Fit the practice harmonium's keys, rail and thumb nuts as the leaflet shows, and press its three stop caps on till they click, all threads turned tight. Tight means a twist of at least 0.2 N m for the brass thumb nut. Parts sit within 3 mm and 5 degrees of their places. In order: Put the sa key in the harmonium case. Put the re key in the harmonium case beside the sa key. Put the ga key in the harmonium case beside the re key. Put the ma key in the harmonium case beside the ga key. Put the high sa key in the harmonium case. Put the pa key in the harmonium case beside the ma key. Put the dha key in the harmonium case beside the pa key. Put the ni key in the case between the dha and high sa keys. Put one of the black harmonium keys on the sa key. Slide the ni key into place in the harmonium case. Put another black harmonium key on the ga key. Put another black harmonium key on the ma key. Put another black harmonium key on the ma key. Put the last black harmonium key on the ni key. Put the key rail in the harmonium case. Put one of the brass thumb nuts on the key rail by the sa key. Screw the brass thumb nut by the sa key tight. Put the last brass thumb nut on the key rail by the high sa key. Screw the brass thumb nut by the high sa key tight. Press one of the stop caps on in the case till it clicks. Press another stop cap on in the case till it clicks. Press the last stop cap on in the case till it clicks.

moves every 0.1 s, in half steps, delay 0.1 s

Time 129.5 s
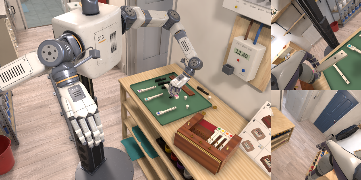C538 R468620361500600500560500420096t515488623i521606624m504606625r487607622l472604602e377607374 L563717518499600496589503545018t515471624i524439625m507438625r490458556l478458551e554627587

L556500444499416496500e500492504
L558500444499414496500
L556500444497416497500
L551500448497422497500
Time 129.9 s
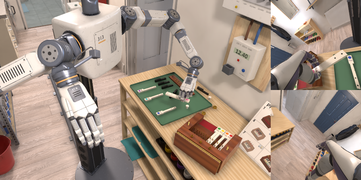C538 R468620361500600500560500420096t515488623i521606624m504606625r487607622l472604602e377607374 L575717507503600496548502588018t515471624i524439625m507438625r490458556l478458551e554626588

L548502452499426496500e512490487
L543502456499434496500e518486480
L534500461499446498500
L530500467499454498500
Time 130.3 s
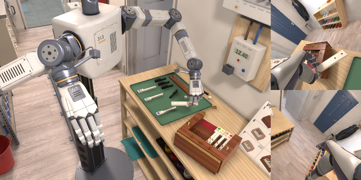C538 R468620361500600500560500420096t515488623i521606624m504606625r487607622l472604602e377607374 L585717498506600498501502600018t515471624i524439625m507438625r490458556l478458551e556625586

L528498468499456498500e505516485
L530500465499452498500e494544490
L534500461501444497500e486568486
L543500460501438497500e487574477
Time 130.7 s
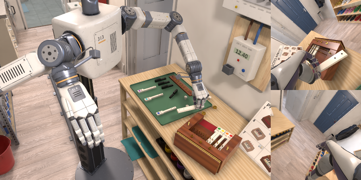C538 R468620361500600500560500420096t515488623i521606624m504606625r487607622l472604602e377607374 L591717491507600500468502595018t515471624i524439625m507438625r490458556l478458551e557628582

L543508462501438497500
L538518466501444497500
L527536475501460497500t503482495r500499500
L516552485501478497500
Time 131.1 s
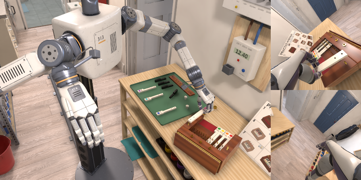C538 R468620361500600500560500420096t515488623i521606624m504606625r487607622l472604602e378607374 L599719483507600504434502575018t515471624i524439625m507438625r490458556l478458551e556641576

L504552494499490498500
L500536500
L498518501500500500500
L500506500
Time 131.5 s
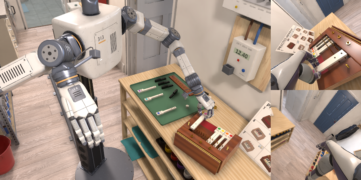C538 R468620361500600500560500420096t515488623i521606624m504606625r487607622l472604602e378607374 L600728482508600504429503570018t515471624i524439625m507438625r490457556l478458551e554649571

hold
hold
L500502500
L501506497500504500500
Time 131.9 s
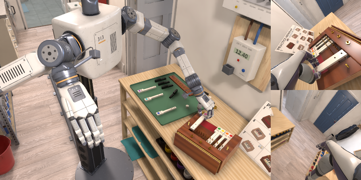C538 R468620361500600500560500420096t515488623i521606624m504606625r487607622l472604602e378607374 L600728482508600504429503570018t515471624i524439625m507438625r490457556l478458551e554649570

L501510497501506502500
L501510497
L499510498
L499510498
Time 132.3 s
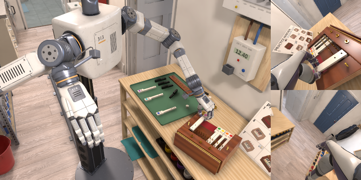C538 R468620361500600500560500420096t515488623i521606624m504606625r487607622l472604602e378607374 L600730482507600504431502572018t515471624i524439625m507438625r490457556l478458551e555649569

L499510498
L500508500
L500506500
L500504500
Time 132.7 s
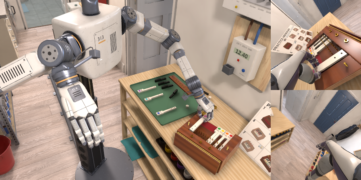C538 R468620361500600500560500420096t515488623i521606624m504606625r487607622l472604602e378607374 L600732482507600504431502572018t515471624i524439625m507438625r490457556l478458551e554650568

hold
hold
Lt502485496i498507498m499506498
Lt501494498i499503499m500503499
Lt500501500i500499500m500499500
